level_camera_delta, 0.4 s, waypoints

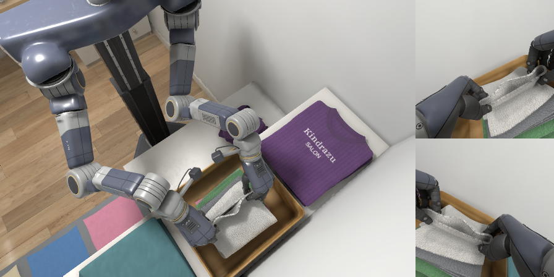R 9 775 37, 30 95 4, 62 -16 -77, 3, tips 14 36 124, 20 54 125, 4 53 124, -13 48 122, -28 50 109. L 123 776 127, -11 96 -27, -61 15 78, 1, tips 16 -37 125, 23 -52 126, 4 -53 126, -13 -47 122, -28 -49 109. Base. Camera 1286, 0 93 37, 100 0 0

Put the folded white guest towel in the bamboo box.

R499500502487500491497t504523491i500487495m500497499r500500500 L500500501487500491499t502474489i497514494m501508496r500500500 B500500500
